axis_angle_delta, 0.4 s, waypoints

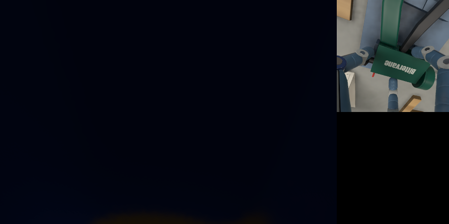R 500 313 52, 0 0 -100, 34 94 0, 71, tips 0 -43 147, 38 22 147, -38 23 147. Base. Camera -169 -25 443, 86 -4 -50, -4 -100 2

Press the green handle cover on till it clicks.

position: 0.2 0.1 1.6; rotation: 0.02 -0.02 -1.00 2.3; gripper: 6.6; thumb: 0.0 0.4 0.0; index: -0.3 -0.2 0.0; middle: 0.3 -0.3 0.0
base: 0.0 0.0 0.0
